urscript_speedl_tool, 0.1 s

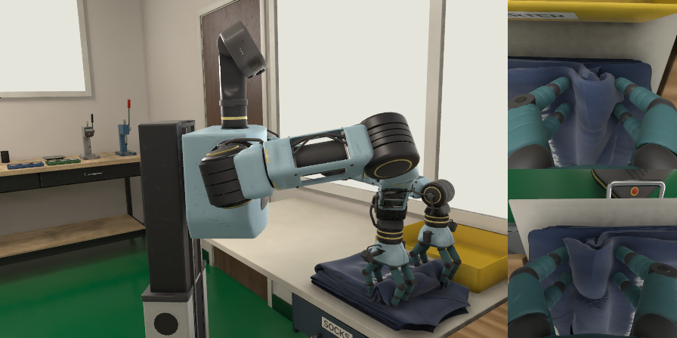R 315 468 914, 0 100 0, -55 0 83, 51, tips 18 -33 131, 19 34 131, -19 34 131, -19 -33 131. L 478 468 1024, 0 100 0, 56 -1 -83, 52, tips 19 34 131, 19 -34 131, -19 -35 131, -19 34 131. Base. Camera 532, -1 16 99, 100 3 0

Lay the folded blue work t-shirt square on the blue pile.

speedl(in_tool([-0.005, -0.005, -0.001, 0.00, 0.00, 0.00]), a=5) # right
rq_move(137) # right
set_thumb([0.000, 0.000, 0.000]) # right
set_index([0.000, 0.000, 0.000]) # right
set_middle([0.000, 0.000, 0.000]) # right
set_ring([0.000, 0.000, 0.000]) # right
speedl(in_tool([0.003, 0.010, -0.002, 0.00, 0.00, 0.00]), a=5) # left
rq_move(138) # left
set_thumb([0.000, 0.000, 0.000]) # left
set_index([0.000, 0.000, 0.000]) # left
set_middle([0.000, 0.000, 0.000]) # left
set_ring([0.000, 0.000, 0.000]) # left
set_base([0.000, 0.000, 0.00])
